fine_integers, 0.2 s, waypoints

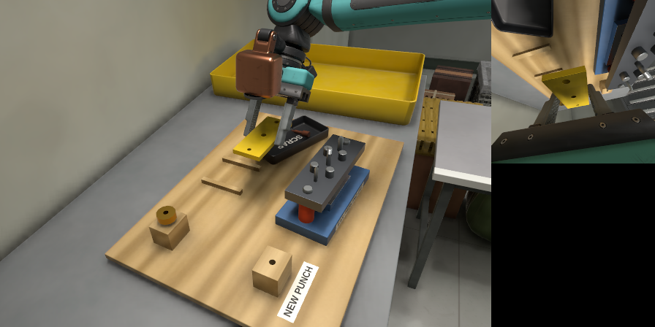R 793 86 136, -1 57 -82, -100 -2 0, 52. Camera 511 548 480, 46 -65 -60, -84 -54 -6
79340,8606,13554,-18987,18510,5927,5190

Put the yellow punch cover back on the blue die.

72718,7740,16648,-19322,18214,6101,4595
